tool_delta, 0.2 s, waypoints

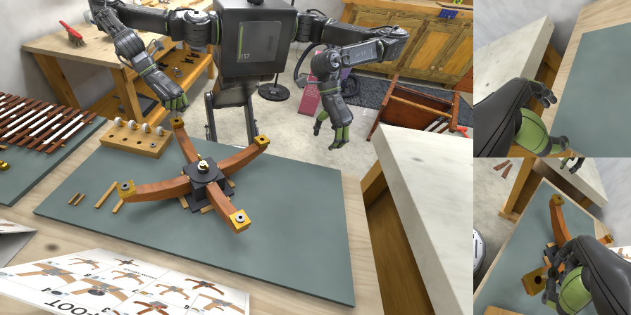R -178 443 631, 1 100 0, 93 -1 -38, 8, tips 17 32 107, 18 64 108, 6 45 63, -10 42 56, -22 42 51. L 311 442 528, 0 100 0, -51 0 86, 56, tips 15 -12 125, 24 -82 125, 7 -83 125, -10 -40 66, -21 -39 59. Base. Camera 1385, 5 72 69, 100 -7 0

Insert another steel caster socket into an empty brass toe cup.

R500499513507500500492t505530478i507470477m500499501r500500500l501499500 L500500500500500500501t500500500i500499500m500500500r500499499l500500499 B500500500
